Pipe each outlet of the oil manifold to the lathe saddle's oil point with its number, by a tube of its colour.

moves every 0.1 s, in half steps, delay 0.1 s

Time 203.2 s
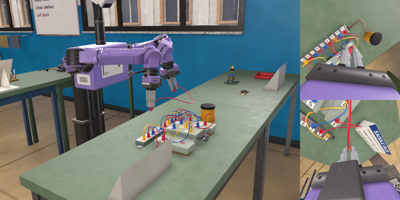C517 R500596542498598480537482409012e417543565 L529598619524596514594474520012e517541696

R563522491512512474500 L450526446472484499500e496518488
R560530492511512476500 L444534447472482499500e494520484
R559536493511512476500 L441538447472482499500e491516485
R557538494511514476500 L438542448471484500500e491516485
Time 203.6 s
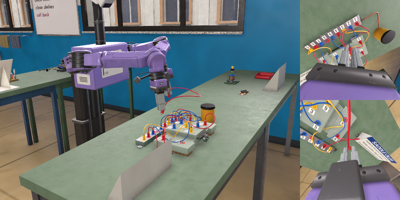C517 R513601541513598488526485405012e424548567 L518604608525597498590478537012e515545692

R555540496511514476500 L442544450471484500500e491518485
R554544495511514476500 L445548452472484499500e489522483
R554550495511512476500 L451550454472484499500e489524483
R550556492512512474500 L457556455472484499500e489528483
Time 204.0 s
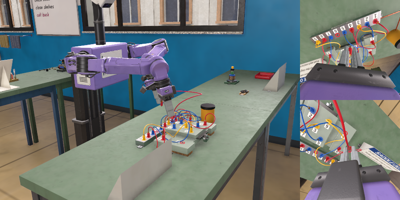C517 R522607540526596493517489402012e427551568 L510611600526595486586484548012e513547690

R548564493513512477500 L467560459472484499500
R542578491513512477500 L478574464472484499500
R535586494511512476500 L488582471472484499500e495540490
R521586497510512478500 L495582482474486500500e503542499
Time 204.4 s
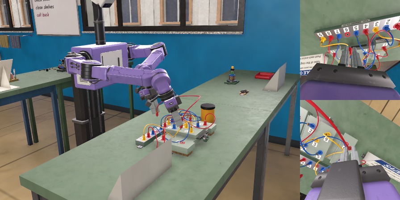C517 R531620538541591499508496400012e431561570 L504625592530591471580493560012e511554686

R508576498509510482500 L497572493477488499500e504536501
R500558500506508487500 L500554500484490499500e505524503
R498542503504504491500 L499538502491494499500e502516501
R498522503 L502520501496498499500e499512502
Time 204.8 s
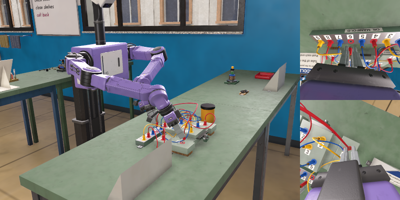C517 R533631538549587501502500400012e430567569 L503635591532587463576500565012e511559686

hold
hold
hold
hold
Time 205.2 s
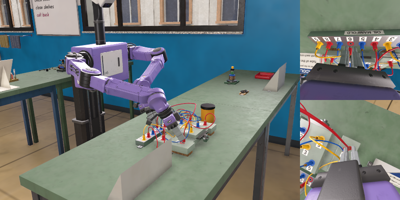C517 R532633538550586501502500400012e429568569 L504637591533587462576500566012e511561686

hold
R500500500
hold
hold
hold
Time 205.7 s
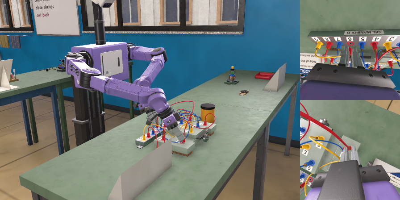C517 R532633538550586501502500400012e429568569 L504637591533587462576500565012e511561686

R501504510
R499510521e489506495
R495508537499502502500e480500490
R492504549
R486500558
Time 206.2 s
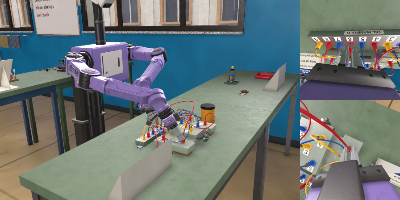C517 R532634543550587501501500400012e426568568 L504637591533587462576500565012e511561686

R483500556
R486500536
R495500511
R505498482 L500500500
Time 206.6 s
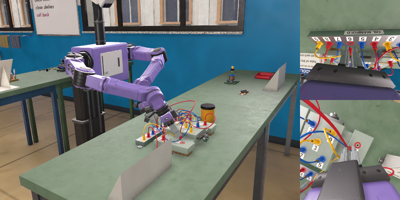C517 R529634551550587500501499400012e422566566 L503637591533587462576500565012e511561686

R510498463
R509496461
R506496468
R504498483
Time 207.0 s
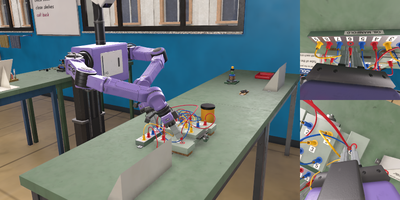C517 R531634546549587501501500400012e424567567 L504637591533587462576500566012e511561686

R501498491
hold
hold
hold
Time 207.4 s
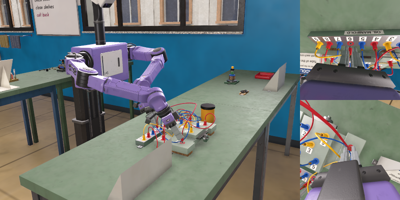C517 R531634543550587500501500400012e426567567 L503637591533587462576500565012e511561686

hold
hold
R502504501501498498500 L500506500
R502508501 L500514500500498500500
R502514501 L500518500
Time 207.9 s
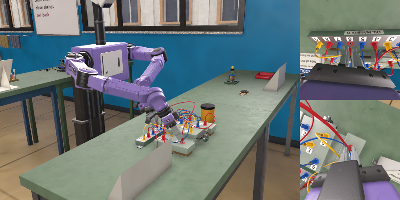C517 R531634543550587501502500400012e426567567 L504637591533587462576500566012e511561686

R500514500 L500516500
R498518499 L500516500
R498522499 L502516501
L503518499
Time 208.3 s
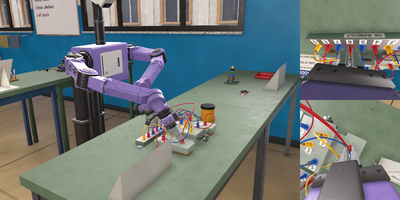C517 R531635543551586501502500400012e426568567 L503640591533587462575500566012e511562685

L504520498
L504522498
hold
hold
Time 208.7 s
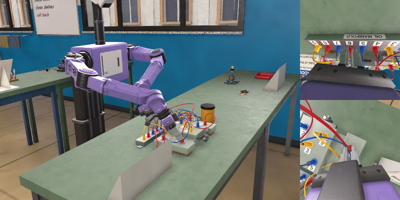C517 R531635543552586501502500400012e426568567 L503641591534586461575500566012e510563685

R501524498 L503520499503500502500
R501530498 L504524498
R501532498 L504528498
R502532497 L505530496
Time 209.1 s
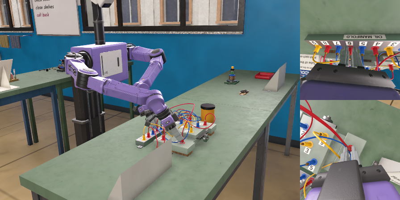C517 R531636543552585501502500400012e426569568 L503641591535585461575500566012e510563685

R502532497
R502534497
R502534497
R502534497
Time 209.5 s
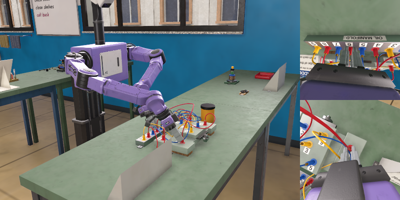C517 R531636543552585501502500400012e426569568 L503642591535585461575500566012e510564685

hold
hold
hold
R501514498 L503510499
R500502500 L500500500
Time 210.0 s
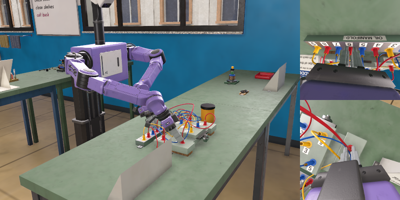C517 R531637543552585501502500400012e426569568 L503642591534585461575500566012e510563685

R499500502e497498498 L500498500
hold
hold
hold
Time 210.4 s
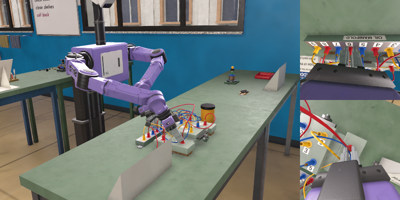C517 R531637543550586501502500400012e426569568 L503642591533587463575500566012e510563685

hold
hold
hold
hold
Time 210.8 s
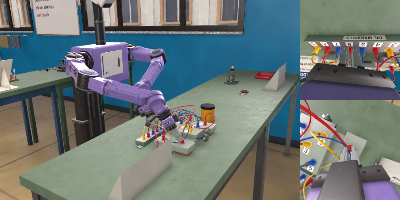C517 R531637543550586501502500400012e426569568 L503642591533587463575500566012e510563685

R499500502500500500515 L499498502498500499515
hold
hold
hold
R497494501 L499498502
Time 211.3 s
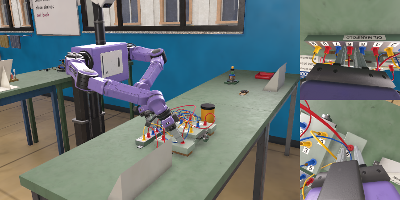C517 R531637543550586501502500400027e426569568 L503642591533586462575500566027e510562685

R493486500 L496488507e507498507
R482470498 L490470512
R469450499 L480450523
R461428501 L474430529
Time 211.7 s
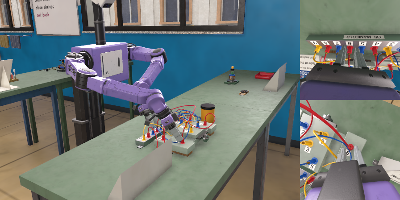C517 R530634543550586501502500400027e424568566 L503640592533586462575500566027e511561686

R458412501 L472412532e516440523
R462402496 L479400532e515440524
R467402485 L497394534e520442535
R473408473 L513394535e522440543
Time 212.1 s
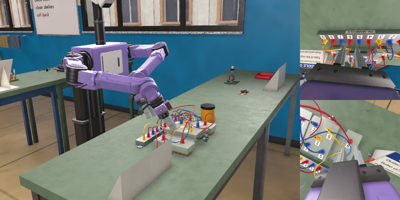C517 R523620543551586501502500400027e414560563 L498625597533586462575500566027e514551690

R476418463e483480496 L528398537502500501500e522440550
R480428458e493486500 L534404536e520450549
R485440461 L534416532e517460547
R487454468 L529436526e514472538
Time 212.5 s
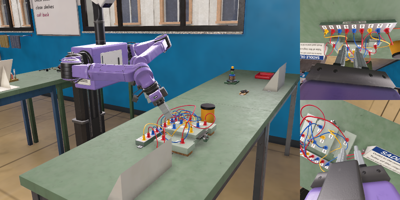C517 R518604537550586501502500400027e410556562 L501606604533586462575500566027e518541699

R493474481 L519464515
hold
hold
hold
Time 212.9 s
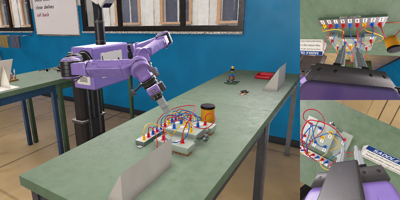C517 R516598533550586501502500400027e410554562 L505598607533587462575500566027e520537704

hold
hold
hold
hold
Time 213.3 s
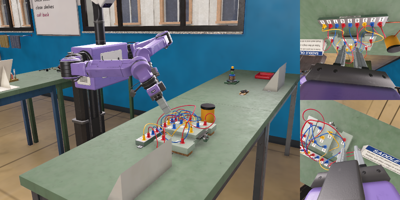C517 R516598533550586501502500400027e410554562 L505598607533587462575500566027e520537704

hold
hold
hold
hold
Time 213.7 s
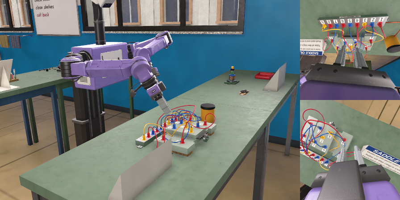C517 R517598533550586501502500400027e410554562 L505598607533587462575500566027e520537704

hold
hold
hold
hold
